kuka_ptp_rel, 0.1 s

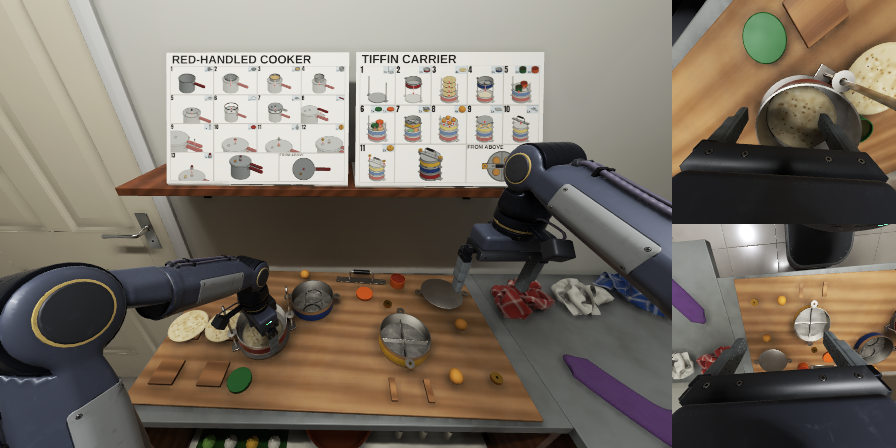R joints 8 5 18 76 -22 102 6, 392 -288 323, 0 0 -100, 0 100 0, 110. L joints -11 27 -5 100 -23 56 -25, 466 196 63, 1 1 -100, 70 72 2, 100. Torso joints 434. Base. Head 0 31. Camera 63 0 652, 86 0 -51, 0 -100 0

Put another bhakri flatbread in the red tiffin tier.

L: PTP_REL {A1 -1.60, A2 -0.51, A3 -0.19, A4 2.04, A5 -2.18, A6 -1.72, A7 1.22}
L: GRIP(59.6)
